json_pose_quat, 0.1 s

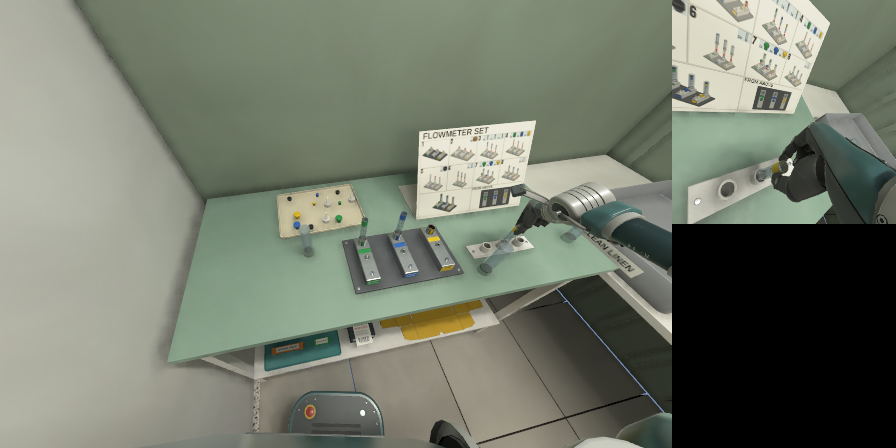R 559 -540 956, 0 0 -100, 84 -54 0, 7, tips 15 31 124, 15 62 125, 7 44 74, -10 40 66, -22 39 59. Base. Camera 130 -5 1477, 64 1 -77, 2 -100 0
{"arm": {"position": [0.559, -0.540, 0.956], "rotation": [0.001, 0.878, 0.479, 0.000], "gripper": 0.007, "thumb": [0.015, 0.031, 0.124], "index": [0.015, 0.062, 0.125], "middle": [0.007, 0.044, 0.074], "ring": [-0.010, 0.040, 0.066], "little": [-0.022, 0.039, 0.059]}, "base": [0.000, 0.000, 0.000]}

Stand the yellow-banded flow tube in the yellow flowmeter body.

{"arm": {"position": [0.559, -0.540, 0.959], "gripper": 0.000, "thumb": [0.016, 0.044, 0.121], "index": [0.017, 0.050, 0.122], "middle": [0.007, 0.044, 0.071], "ring": [-0.010, 0.040, 0.063], "little": [-0.021, 0.039, 0.056]}}
